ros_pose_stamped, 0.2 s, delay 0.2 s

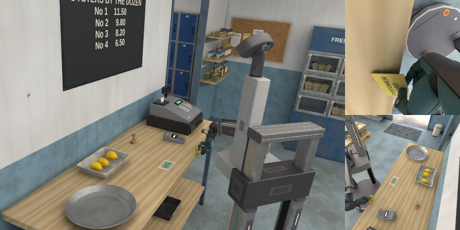R 450 146 910, -32 93 -18, -26 -27 -93, 0, tips 17 40 103, 20 50 102, 6 33 79, -8 30 72, -16 30 62. Camera -1243 1150 1895, 85 -39 -35, -38 -92 9
pose: {position: {x: 0.4504, y: 0.1456, z: 0.9097}, orientation: {x: -0.769, y: 0.005, z: 0.210, w: 0.604}}
gripper: {position: 0.0000}
thumb: {thumb_x: 0.0169, thumb_y: 0.0396, thumb_z: 0.1035}
index: {index_x: 0.0201, index_y: 0.0504, index_z: 0.1016}
middle: {middle_x: 0.0065, middle_y: 0.0326, middle_z: 0.0790}
ring: {ring_x: -0.0082, ring_y: 0.0296, ring_z: 0.0718}
little: {little_x: -0.0164, little_y: 0.0302, little_z: 0.0625}

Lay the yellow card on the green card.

pose: {position: {x: 0.4469, y: 0.2035, z: 0.9486}, orientation: {x: -0.780, y: 0.053, z: 0.223, w: 0.582}}
thumb: {thumb_x: 0.0182, thumb_y: 0.0466, thumb_z: 0.0997}
index: {index_x: 0.0216, index_y: 0.0449, index_z: 0.0980}
middle: {middle_x: 0.0066, middle_y: 0.0311, middle_z: 0.0726}
ring: {ring_x: -0.0081, ring_y: 0.0279, ring_z: 0.0657}
little: {little_x: -0.0161, little_y: 0.0307, little_z: 0.0591}
